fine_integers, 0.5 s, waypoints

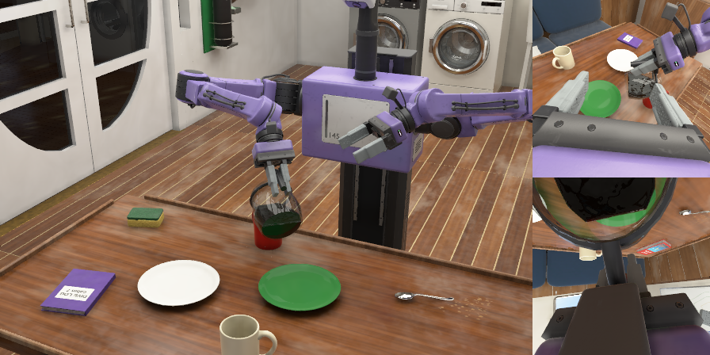R 514 -53 221, 53 47 -71, -68 73 -2, 20. L 450 102 330, 59 -69 -42, -77 -64 -4, 94. Camera 1798 553 897, -81 -41 -41, -44 90 -2
51450,-5265,22067,-8779,22190,3345,2034,44961,10216,33041,20993,-10259,13751,9400

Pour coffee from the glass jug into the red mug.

50543,-5995,22882,-8431,21223,3608,32,44908,10245,33076,20998,-10257,13761,9400
